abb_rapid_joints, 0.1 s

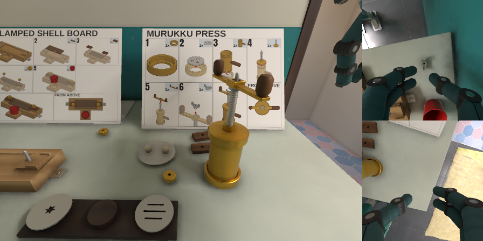R joints 81 70 -59 101 93 -95 120, 477 -272 200, 0 0 -100, 33 -94 0, 34, tips 0 -26 145, 12 25 147, -12 25 146. L joints 83 102 -106 90 -72 54 75, 358 583 63, 0 0 -100, 23 97 0, 20, tips 0 19 145, 12 -18 147, -12 -18 147. Torso joints 470. Base. Head 1 29. Camera 199 2 267, 88 2 -48, 2 -100 0
T_ROB_R: MoveAbsJ [81.5,70.5,-58.9,100.9,92.7,-94.7,119.5], vmax, fine, tool0;
T_ROB_R: g_MoveTo 33.5;
T_ROB_R: Set_thumb [0.0,-25.9,145.3];
T_ROB_R: Set_index [11.5,24.9,146.7];
T_ROB_R: Set_middle [-11.5,24.6,146.5];
T_ROB_L: MoveAbsJ [82.6,101.9,-106.4,90.4,-71.6,53.8,74.7], vmax, fine, tool0;
T_ROB_L: g_MoveTo 19.6;
T_ROB_L: Set_thumb [0.0,19.0,145.5];
T_ROB_L: Set_index [11.5,-17.5,146.5];
T_ROB_L: Set_middle [-11.5,-17.8,146.8];
Set_torso [470.0];
Set_base [0.0,0.0,0.0];
Set_head [1.3,28.8];

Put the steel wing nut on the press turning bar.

T_ROB_R: Set_thumb [0.0,-25.9,145.2];
T_ROB_R: Set_index [11.5,24.5,146.6];
T_ROB_R: Set_middle [-11.5,24.7,146.4];
T_ROB_L: MoveAbsJ [82.8,101.2,-107.8,90.1,-71.5,52.5,74.5], vmax, fine, tool0;
T_ROB_L: g_MoveTo 19.9;
T_ROB_L: Set_thumb [0.0,19.1,145.8];
T_ROB_L: Set_index [11.5,-17.6,147.0];
T_ROB_L: Set_middle [-11.5,-18.2,147.0];
